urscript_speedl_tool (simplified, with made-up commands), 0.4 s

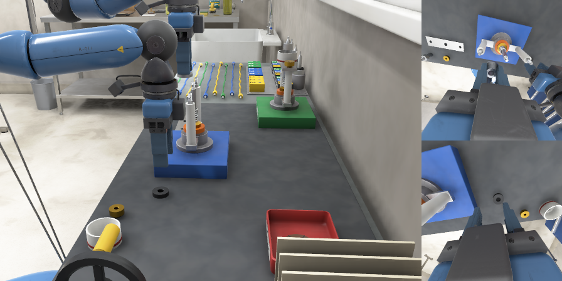R -98 346 746, 0 100 0, -7 0 -100, 49. L -62 212 926, 1 100 0, -7 0 -100, 23. Base. Camera 1288, 0 39 92, 100 1 0

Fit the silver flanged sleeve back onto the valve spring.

right: speedl(in_tool([-0.013, 0.042, 0.074, 0.00, 0.00, 0.00]), a=5)
right: rq_move(121)
left: speedl(in_tool([0.049, 0.070, -0.004, -0.01, -0.02, 0.00]), a=5)
left: rq_move(213)
set_base([0.000, 0.000, 0.000])
